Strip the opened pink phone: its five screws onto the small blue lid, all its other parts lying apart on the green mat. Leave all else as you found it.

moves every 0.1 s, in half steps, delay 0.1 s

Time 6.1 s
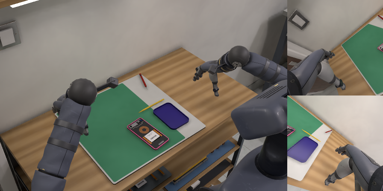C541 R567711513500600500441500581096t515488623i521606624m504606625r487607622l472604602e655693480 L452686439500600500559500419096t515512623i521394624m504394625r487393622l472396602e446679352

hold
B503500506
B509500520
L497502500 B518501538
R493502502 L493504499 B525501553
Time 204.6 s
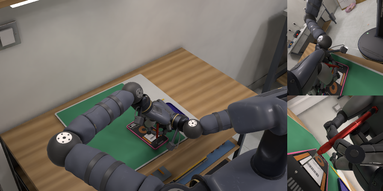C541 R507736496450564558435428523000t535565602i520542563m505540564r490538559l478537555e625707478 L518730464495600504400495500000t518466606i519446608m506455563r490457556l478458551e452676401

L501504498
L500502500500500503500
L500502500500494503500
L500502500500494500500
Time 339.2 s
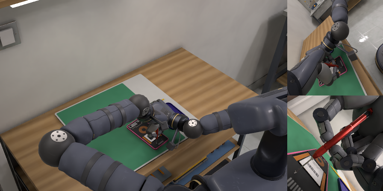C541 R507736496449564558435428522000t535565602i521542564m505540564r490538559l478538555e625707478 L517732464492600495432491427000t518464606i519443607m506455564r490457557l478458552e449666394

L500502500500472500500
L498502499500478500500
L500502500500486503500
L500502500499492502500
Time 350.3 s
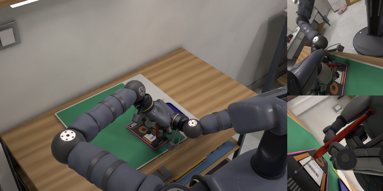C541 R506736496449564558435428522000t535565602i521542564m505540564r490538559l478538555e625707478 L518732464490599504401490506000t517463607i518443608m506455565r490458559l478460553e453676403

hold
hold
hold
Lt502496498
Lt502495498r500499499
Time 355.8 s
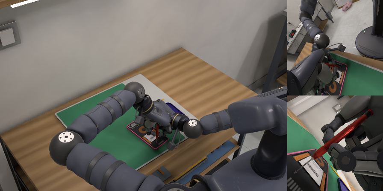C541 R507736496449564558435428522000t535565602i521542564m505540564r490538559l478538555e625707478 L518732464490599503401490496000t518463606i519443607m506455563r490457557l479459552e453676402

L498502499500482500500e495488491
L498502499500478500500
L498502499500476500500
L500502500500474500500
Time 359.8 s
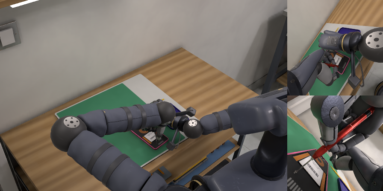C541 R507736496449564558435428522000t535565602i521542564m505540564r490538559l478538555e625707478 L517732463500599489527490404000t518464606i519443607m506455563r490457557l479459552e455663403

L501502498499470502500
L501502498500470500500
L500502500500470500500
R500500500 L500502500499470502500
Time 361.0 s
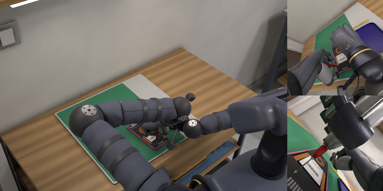C541 R507736496449564558435428522000t535565602i521542564m505540564r490538559l478538555e625707478 L517732462506599491581490442000t517463606i519443607m506455563r490457557l479459552e465663415

L501502498500470500500
L501502498498470499500
L502502501497470500500e517496514
L503502500499470502500e520484514
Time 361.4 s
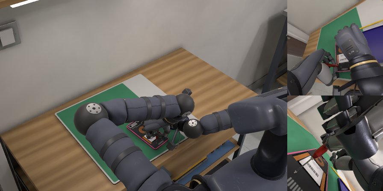C541 R507736496449564558435428522000t535565602i521542564m505540564r490538559l478538555e625707478 L518732462509599493592489462000t517463606i519443607m506455563r490457557l479459552e468664418

L503502500500470500500e521478512
L501502498500470500500
L501502498498470499500e518486510
L500502500498470499500e524474509
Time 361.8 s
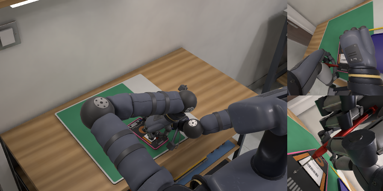C541 R507736496449564558435428522000t535565602i521542564m505540564r490538559l478538555e625707478 L518732462510599495598490484000t517463606i519443607m506455563r490457557l479459552e472661421

L502502501500472500500
L501502498500478500500e515490507
L500502500498486499500
hold
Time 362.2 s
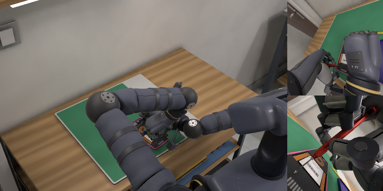C541 R507736496449564558435428522000t535565602i521542564m505540564r490538559l478538555e625707478 L518732462511599497599490503000t517463606i519443607m506455563r490457557l479459552e476657422

L500502500499498502500
hold
L500502500500500500500
hold
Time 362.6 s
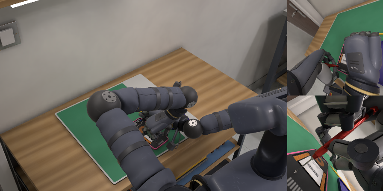C541 R507736496449564558435428522000t535565602i521542564m505540564r490538559l478538555e625707478 L518732462510599497599490505000t517463606i519443607m506455563r490457557l479459552e476657423

hold
hold
L500498500
L500494500498504499500
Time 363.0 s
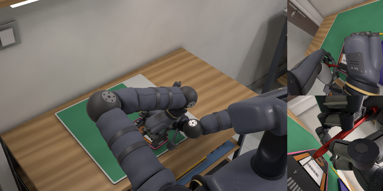C541 R507736496449564558435428522000t535565602i521542564m505540564r490538559l478538555e625707478 L518732462510599497599490505000t517463606i518443607m506455563r490457557l479459552e476657423

L497492500498516499500
L497492500500530500500t500497498i500503499m500500501r500500501e493484489
L499494502500550500500m500500502l500500501
L499494502500570500500r500501501
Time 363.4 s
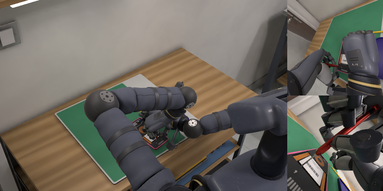C541 R507736496449564558435428522000t535565602i521542564m505540564r490538559l478538555e625707478 L518730462510599494598489482000t517463606i518443608m506455564r490457558l479459552e474655420

L497496500501584498500l500501501
L499498502501592498500e453492456
L499500502500596500500t501496498
L499500502500598500500t501495498
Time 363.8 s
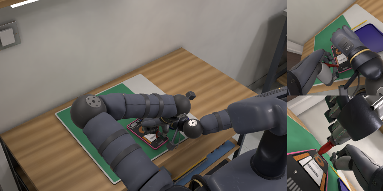C541 R506736496449564558435428522000t535565602i521542564m505540564r490538559l478538555e625707478 L517730463505599490572489431000t517464606i518443608m506455565r490458558l478460553e467654414

L499500502500598500500i501504498m500500499r499499499l500499499e448510441
L499500502500596500500
L502498501500596500500e461510447
L502500501500596500500r500500499
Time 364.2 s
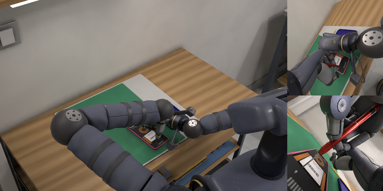C541 R506736496449564558435428522000t535565602i521542564m505540564r490538559l478538555e625707478 L517730463496599488507489401000t517463606i519443608m506455564r490457557l478459552e457655402

L500500503501588498500e478504467
L500500503500580497500
L500498503500578500500
L502500501500578500500
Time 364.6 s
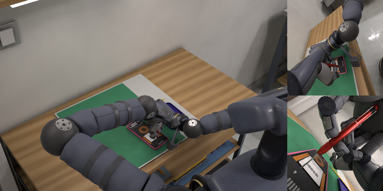C541 R507736496449564558435428522000t535565602i521542564m505540564r490538559l478538555e625707478 L517730464491599493446489417000t517463606i519443608m506455564r490458557l478459552e452657395

L503500503500580500500e490568510
L502500501500586500500e493592518
L500502500500592500500
L503500500500586500500
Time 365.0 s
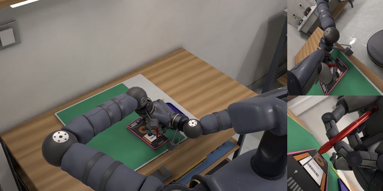C541 R506736496449564558435428522000t535565602i521542564m505540564r490538559l478538555e625707478 L517730464488599499407489464000t517463606i519443608m506455564r490458557l478459552e450670397

L506498499500574500500
L503500500500554500500i500503499
L500502500500534500500t501496498e512504517
L498504499m500500501r500500501l501500501
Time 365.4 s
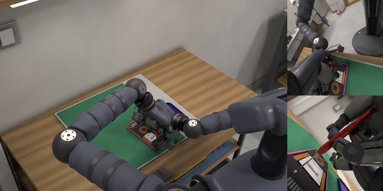C541 R507736496449564558435428522000t535565602i521542564m505540564r490538559l478538555e625707478 L518730464490599505401489512000t517463606i518443608m506455564r490458557l478459552e454676404

Lt501497498
L500502500500494500500m500500502r500501502l501501501
L500502500500492500500
L500502500500494500500i501502499l500501501
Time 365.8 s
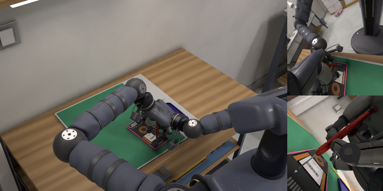C541 R507736496449564558435428522000t535565602i521542564m505540564r490538559l478538555e625707478 L518731464490599505401489513000t518463606i518443608m506456565r490458558l479459553e454676405

L500502500500494500500m500500502r500500501l500500501
Lt500497499
L500500500500496500500i500502499r500500501
hold
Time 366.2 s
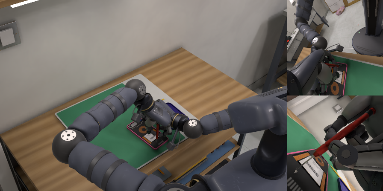C541 R507736496449564558435428522000t535565602i521542564m505540564r490538559l478538555e625707478 L518731464490599505401489510000t518463606i519443608m506456567r490458560l478460554e454677404

hold
hold
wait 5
L500502500500498500500
hold
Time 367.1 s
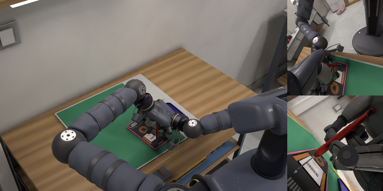C541 R507736496449564558435428522000t535565602i521542564m505540564r490538559l478538555e625707478 L518731464490599505401489508000t518463607i519443608m506456567r490458560l478460554e454676404

L500502500500498500500
L500502500500496500500
L500502500
L500502500
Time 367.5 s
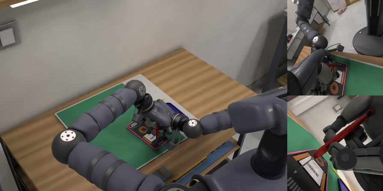C541 R507736496449564558435428522000t535565602i521542564m505540564r490538559l478538555e625707478 L518732464490599504401489506000t518463607i519443608m506456567r490458560l478460554e454677404

hold
hold
hold
hold
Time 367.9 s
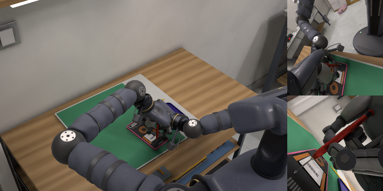C541 R507736496449564558435428522000t535565602i521542564m505540564r490538559l478538555e625707478 L518732464490599504401489506000t518463607i519443608m506456567r490458560l478460554e454677404

Lt500497498i500503499
L499500502502498501500
Lm500500499r500500499
L499502502500498500500i500502499
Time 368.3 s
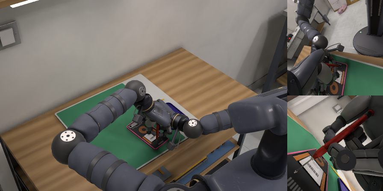C541 R507736496449564558435428522000t535565602i521542564m505540564r490538559l478538555e625707478 L518732465489599504401489505000t518463606i518443608m506456567r490458560l478460554e454677403

hold
Lm500500501r500500501
hold
Li500503499
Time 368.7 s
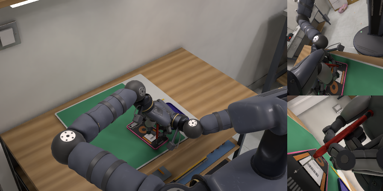C541 R507736496449564558435428522000t535565602i521542564m505540564r490538559l478538555e625707478 L518732465489599504401489504000t518463606i518443608m506456567r490458559l478459554e453677403

Lt500496498m500500499r500500499
Li501504498l500500499
Lm500500498r500499498
Lm500500498r500499498l500499498
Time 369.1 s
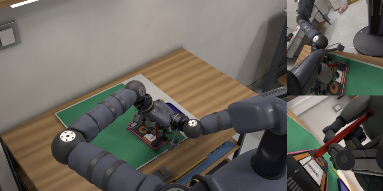C541 R507736496449564558435428522000t535565602i521542564m505540564r490538559l478538555e625707478 L518732465489599504401489504000t517463606i519443608m506456567r490458559l478459554e453677403

L500500500m500500498r500499498
hold
L500500500500498500500t500497499i500503499
L500500500500494500500r500500501l501501501
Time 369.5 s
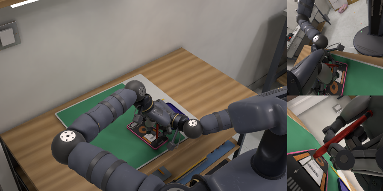C541 R507736496449564558435428522000t535565602i521542564m505540564r490538559l478538555e625707478 L518732465489599504401489504000t517463606i519443608m506456565r490457557l478458552e453677403

L500500500500492500500m500500501
L500502500500488500500r500501501
L500502500500484500500e493492489
L498502499500480500500
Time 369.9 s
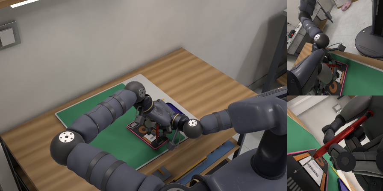C541 R507736496449564558435428522000t535565602i521542564m505540564r490538559l478538555e625707478 L518732465489599503401489497000t517463606i518443608m506456565r490458558l479459553e453677402

L498502499500476500500t501496498
L499502502500474500500i501504498
L499502502500472500500t501495498m500500499r499499499l500499499
L498502499500470500500
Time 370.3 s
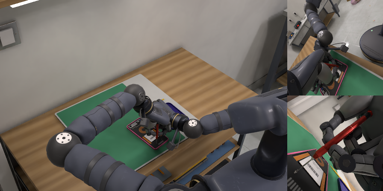C541 R507736496449564558435428522000t535565602i521542564m505540564r490538559l478538555e625707478 L517732465489599501403489479000t518463606i519443608m506456565r490458558l479459553e451675400

L498502499500470500500r500499498e493488486
L498502499500472500500
L498502499500472500500
L498502499500472500500
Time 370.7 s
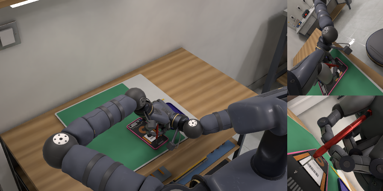C541 R507736496449564558435428522000t535565602i521542564m505540564r490538559l478538555e625707478 L517732464489599499410489458000t518463606i519443607m506456565r490457557l478459552e450673397

L498502499500472500500
L498502499500472500500e499484494
L498502499500470500500
L498500499500470500500
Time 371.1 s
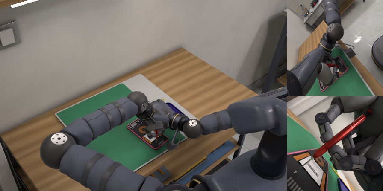C541 R507736496449564558435428522000t535565602i521542564m505540564r490538559l478538555e625707478 L517732464489599496421489439000t518463606i519443607m506456565r490457557l478459552e449670395

L500502500500472500500
L500502500500472500500
L498500499499472502500t500496498i500503499
L498500499499472502500t500495498
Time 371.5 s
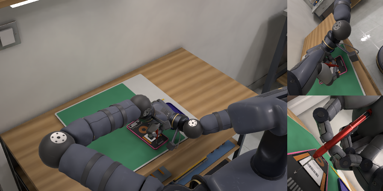C541 R507736496449564558435428522000t535565602i521542564m505540564r490538559l478538555e625707478 L517732464491599494436489423000t518463606i519443607m506456564r490457557l478459552e449668394

L500502500502476501500t500496498
L500502500502482501500t500497498r500500501
L500500500500488500500t501496498m500500501l500500501
hold
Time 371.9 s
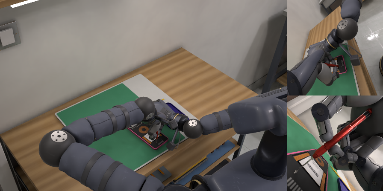C541 R507736496449564558435428522000t535565602i521542564m505540564r490538559l478538555e625707478 L517732464491599493450489414000t517464606i518443608m506456564r490457557l478459552e449667394

L500502500t501495498i501504498m501500500
Lt500497499i500502499
hold
Lt500496498i500503499m500500501
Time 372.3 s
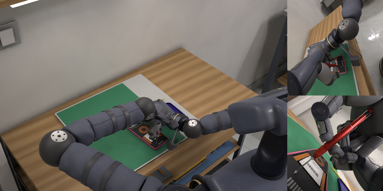C541 R507736496449564558435428522000t535565602i521542564m505540564r490538559l478538555e625707478 L517732464491599493451489414000t518464606i518443608m507456565r490457558l478459553e449667394

hold
Lt501495497i501504498m500500499l500500499
L500502500500498500500r500500499e503494503
L500502500500492500500
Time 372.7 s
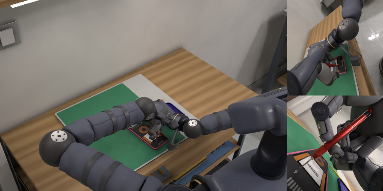C541 R507736496449564558435428522000t535565602i521542564m505540564r490538559l478538555e625707478 L517732464491599493451489413000t518463606i519443607m507456565r490457558l478459552e449667394

L498500499500484500500t500495498
L498500499500476500500i500503499
L500500500500470500500t500496499
L500500500500470500500t500497499i500502499m500500501r500500501l501500501
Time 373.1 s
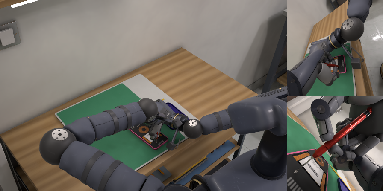C541 R507736496449564558435428522000t535565602i521542564m505540564r490538559l478538555e625707478 L516732464493599491464489407000t518463606i519443607m507456564r490457557l478459552e449666395

L498502499500470500500
L498502499500470500500m500500502r500501501l501501501
L501502498499470502500t500496498e508492515
L501502498499472502500i500503499m500500501
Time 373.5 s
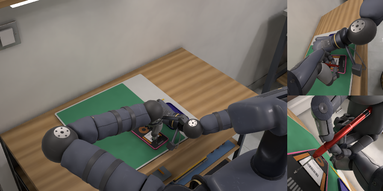C541 R507736496449564558435428522000t535565602i521542564m505540564r490538559l478538555e625707478 L516732463495599490486489402000t518464606i518443607m507456565r490458558l479459553e450666397

L500502500500472500500t501495498r499500500
L500502500500470500500m500500499r499499499l500499499
L500502497500470500500m500500498
L500502497500470500500
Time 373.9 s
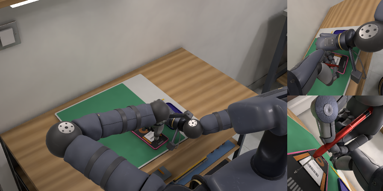C541 R507736496449564558435428522000t535565602i521542564m505540564r490538559l478538555e625707478 L516732463497599489508489401000t518463606i518443608m507456565r490458558l478459552e453665400

L501500498499470502500r500500499e515492520
L501500498499472502500
L501502498500472500500t500496498
L501502498500470500500m500500501
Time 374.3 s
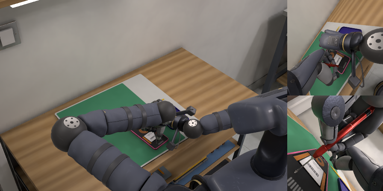C541 R507736496449564558435428522000t535565602i521542564m505540564r490538559l478538555e625707478 L517732463500599488530489405000t518463606i518443608m507456564r490458557l478459552e455664404

L501502498500470500500r500500501l500500501
L501502498500470500500
L500502500499470502500i501504498e519492521
L500502500499472502500t501495498r500500499l501500500
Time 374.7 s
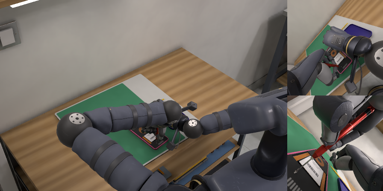C541 R507736496449564558435428522000t535565602i521542564m505540564r490538559l478538555e625707478 L517732462503599489551489415000t517463606i518443608m506456565r490458558l478459553e458664408

L501500498500472500500m500500499l501500499
L501500498500470500500
L501502498500470500500t501496498
L501502498500470500500i500502499m500500501l500500501
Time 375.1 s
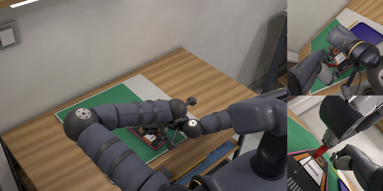C541 R507736496449564558435428522000t535565602i521542564m505540564r490538559l478538555e625707478 L517732462505599490569489428000t517463606i519443608m506456564r490458557l479459552e462663412

L501502498500470500500r500500501
L500502500500470500500i500503499
L500500500498472499500i501504498
L503500500497472500500m500500499r500500499l500500499e517498517
